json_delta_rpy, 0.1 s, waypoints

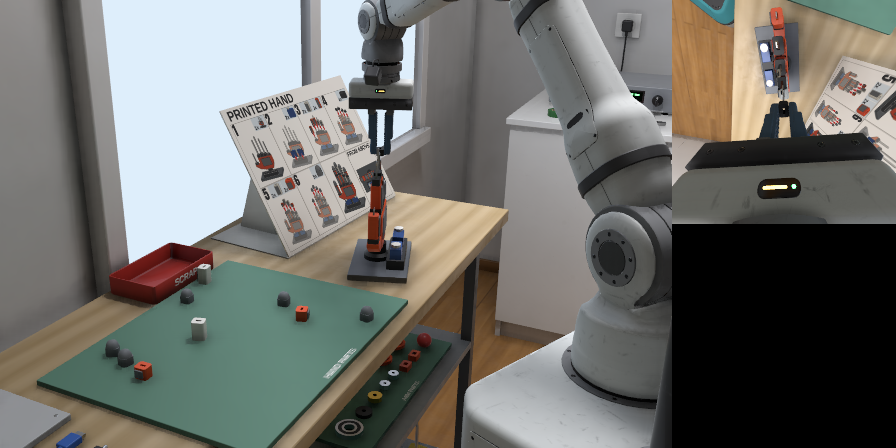R 663 -135 212, 0 0 -100, 74 68 0, 13. Base. Camera -359 812 600, 72 -59 -36, -64 -77 0

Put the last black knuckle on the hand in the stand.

{"arm": {"position": {"x": -1.5, "y": 1.3, "z": -8.0}, "rotation": {"roll": 0.2, "pitch": 0.3, "yaw": -0.6}, "grip": 0.00}, "base": {"forward": 0.1, "left": 0.0, "turn_left": 0.0}}
